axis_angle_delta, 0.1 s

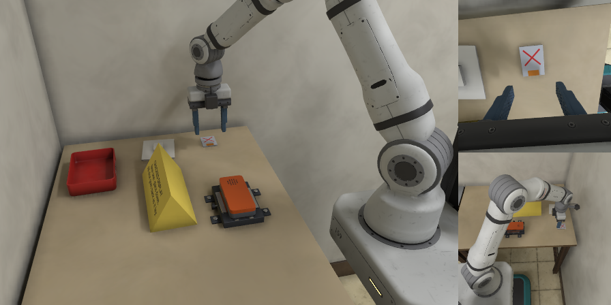R 392 -414 62, 0 0 -100, -100 1 0, 64. Base. Camera 556 569 558, -19 -85 -50, -98 22 -1

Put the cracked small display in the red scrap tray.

position: 0.1 -3.1 -2.4; rotation: -1.00 0.04 0.02 0.3
base: 0.0 0.0 0.0
